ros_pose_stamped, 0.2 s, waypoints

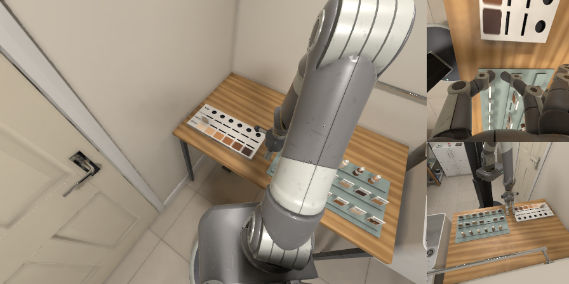R 441 -157 112, 9 -7 -99, 77 -62 11, 10, tips 0 -18 176, 30 122 159, 0 16 178, -30 119 162. Base. Camera 10 150 893, 55 -5 -84, -9 -100 0
pose: {position: {x: 0.4409, y: -0.1575, z: 0.1123}, orientation: {x: 0.901, y: 0.430, z: 0.027, w: 0.050}}
gripper: {position: 0.0101}
thumb: {thumb_x: 0.0000, thumb_y: -0.0177, thumb_z: 0.1757}
index: {index_x: 0.0303, index_y: 0.1221, index_z: 0.1594}
middle: {middle_x: 0.0000, middle_y: 0.0157, middle_z: 0.1778}
ring: {ring_x: -0.0303, ring_y: 0.1186, ring_z: 0.1623}
base: {forward: 0.0000, left: 0.0000, turn_left: 0.000}

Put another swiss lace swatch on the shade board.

pose: {position: {x: 0.3971, y: -0.2052, z: 0.1112}, orientation: {x: 0.902, y: 0.429, z: 0.025, w: 0.050}}
gripper: {position: 0.0103}
thumb: {thumb_x: 0.0000, thumb_y: -0.0175, thumb_z: 0.1756}
index: {index_x: 0.0303, index_y: 0.1251, index_z: 0.1564}
middle: {middle_x: 0.0000, middle_y: 0.0154, middle_z: 0.1778}
ring: {ring_x: -0.0303, ring_y: 0.1242, ring_z: 0.1567}
